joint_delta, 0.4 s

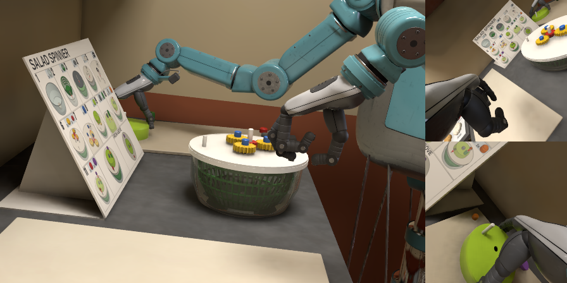R joints 18 34 54 64 26 -69 -33, 355 -710 37, 1 -1 -100, 88 -48 1, 96, tips 15 -21 118, 22 113 120, 4 113 122. L joints 61 13 -43 74 57 -76 -16, 571 47 176, 0 0 -100, -57 82 0, 10, tips 18 -29 107, 18 -65 108, 7 -44 74. Torso joints 427. Base. Camera 1218 541 402, -67 -70 -25, -74 66 11

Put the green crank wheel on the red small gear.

R518491516511472481490500t499513504i499488504m500491502 L500500500499500500500499t500500500i500500500m500500500 B500500500
